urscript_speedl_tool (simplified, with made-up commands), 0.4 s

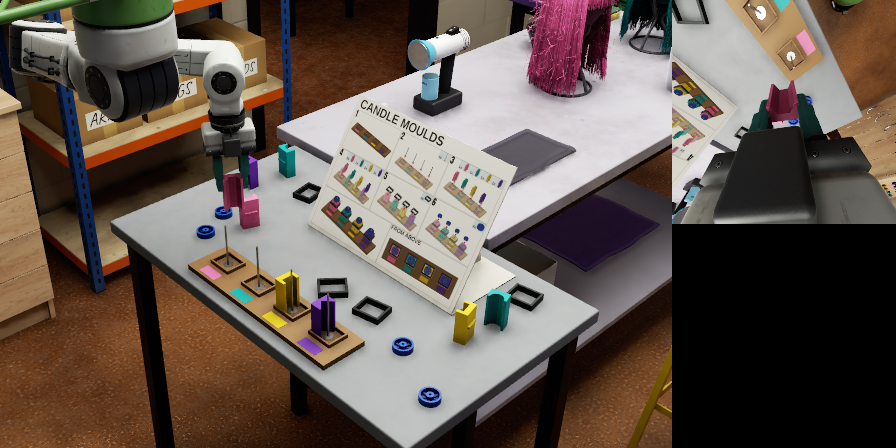R -199 899 1544, 1 100 0, -97 1 -25, 37. Base. Camera 1944, 0 54 84, 100 0 0

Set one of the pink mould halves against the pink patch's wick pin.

speedl(in_tool([0.019, 0.065, 0.008, 0.00, 0.00, -0.96]), a=5)
rq_move(255)
set_base([0.000, 0.000, 0.000])
